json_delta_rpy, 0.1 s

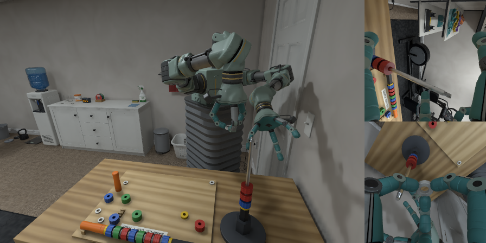R 558 -371 433, 0 0 -100, -87 49 0, 21, tips 0 -19 132, 16 8 132, -16 9 132. L 638 -242 367, 71 -50 -50, 64 16 75, 142, tips 0 82 147, 71 -41 147, -71 -41 147. Base. Camera 968 -763 671, -83 44 -35, 48 87 -4

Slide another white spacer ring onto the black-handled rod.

{"right": {"position": {"x": 11.1, "y": 8.7, "z": -4.7}, "grip": 0.04}, "left": {"position": {"x": 0.6, "y": 0.2, "z": -0.3}}, "base": {"forward": 0.1, "left": 0.0, "turn_left": -0.1}}
